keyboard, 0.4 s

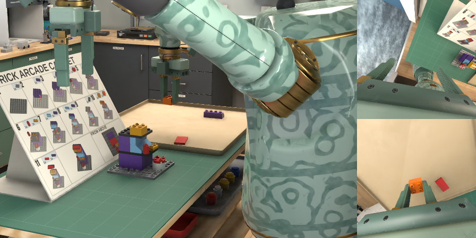R -22 391 1762, 0 100 0, 80 0 -59, 30. L -183 193 1063, 0 100 0, 20 0 98, 110. Base. Camera 499, 0 25 97, 100 -1 0

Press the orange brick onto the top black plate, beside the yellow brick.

R> a7 r23 s93 q4 x30
